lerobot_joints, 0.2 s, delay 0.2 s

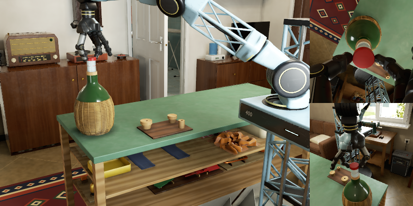R joints 34 53 -42 49 33 87 83, 618 -645 373, 2 0 -100, -84 -54 -2, 46, tips 0 -31 175, 30 109 168, 0 38 178, -30 110 168. Torso joints 509. Base. Camera 992 850 612, -41 -86 -30, -90 43 -1
{"j1.pos": 33.7, "j2.pos": 52.8, "j3.pos": -41.7, "j4.pos": 48.8, "j5.pos": 33.2, "j6.pos": 87.2, "j7.pos": 83.4, "grip.pos": 30, "thumb_x.pos": 0.0, "thumb_y.pos": -30.7, "thumb_z.pos": 175.5, "index_x.pos": 30.3, "index_y.pos": 109.3, "index_z.pos": 168.5, "middle_x.pos": 0.0, "middle_y.pos": 38.3, "middle_z.pos": 177.8, "ring_x.pos": -30.3, "ring_y.pos": 109.9, "ring_z.pos": 168.1, "t1.pos": 509.4, "forward.pos": 0.0, "left.pos": 0.0, "turn_left.pos": 0.0}

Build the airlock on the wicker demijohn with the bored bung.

{"j1.pos": 33.5, "j2.pos": 52.9, "j3.pos": -41.6, "j4.pos": 49.6, "j5.pos": 33.3, "j6.pos": 86.4, "j7.pos": 83.3, "grip.pos": 18, "thumb_x.pos": 0.0, "thumb_y.pos": -3.1, "thumb_z.pos": 164.3, "index_x.pos": 30.3, "index_y.pos": 101.6, "index_z.pos": 173.1, "middle_x.pos": 0.0, "middle_y.pos": -5.2, "middle_z.pos": 161.7, "ring_x.pos": -30.3, "ring_y.pos": 101.8, "ring_z.pos": 173.3, "t1.pos": 509.2, "forward.pos": 0.1, "left.pos": 0.0, "turn_left.pos": 0.0}
